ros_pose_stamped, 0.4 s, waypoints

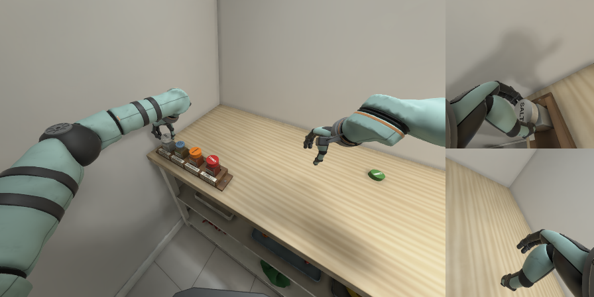R 495 -239 176, 0 0 -100, 100 0 0, 56, tips 13 5 104, 18 73 105, 3 73 105. L 644 281 101, 1 0 -100, -13 -99 0, 42, tips 12 -11 104, 18 -66 105, 4 -66 106. Base. Camera 161 4 493, 73 5 -68, 6 -100 -1
right_pose: {position: {x: 0.4950, y: -0.2392, z: 0.1764}, orientation: {x: -0.708, y: -0.706, z: -0.002, w: 0.001}}
right_gripper: {position: 0.0556}
right_thumb: {thumb_x: 0.0126, thumb_y: 0.0050, thumb_z: 0.1043}
right_index: {index_x: 0.0180, index_y: 0.0731, index_z: 0.1055}
right_middle: {middle_x: 0.0033, middle_y: 0.0734, middle_z: 0.1054}
left_pose: {position: {x: 0.6440, y: 0.2812, z: 0.1013}, orientation: {x: 0.998, y: -0.065, z: 0.004, w: 0.000}}
left_gripper: {position: 0.0421}
left_thumb: {thumb_x: 0.0125, thumb_y: -0.0113, thumb_z: 0.1045}
left_index: {index_x: 0.0182, index_y: -0.0663, index_z: 0.1055}
left_middle: {middle_x: 0.0036, middle_y: -0.0657, middle_z: 0.1057}
base: {forward: 0.0000, left: 0.0000, turn_left: 0.000}

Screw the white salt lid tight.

right_pose: {position: {x: 0.4944, y: -0.2383, z: 0.1770}, orientation: {x: -0.708, y: -0.706, z: -0.001, w: 0.001}}
right_gripper: {position: 0.0555}
right_thumb: {thumb_x: 0.0128, thumb_y: 0.0051, thumb_z: 0.1043}
right_index: {index_x: 0.0180, index_y: 0.0729, index_z: 0.1055}
right_middle: {middle_x: 0.0033, middle_y: 0.0732, middle_z: 0.1054}
left_pose: {position: {x: 0.6433, y: 0.2816, z: 0.1011}, orientation: {x: 0.998, y: -0.065, z: 0.002, w: 0.000}}
left_gripper: {position: 0.0243}
left_thumb: {thumb_x: 0.0137, thumb_y: -0.0330, thumb_z: 0.1005}
left_index: {index_x: 0.0174, index_y: -0.0523, index_z: 0.1033}
left_middle: {middle_x: 0.0035, middle_y: -0.0578, middle_z: 0.1037}
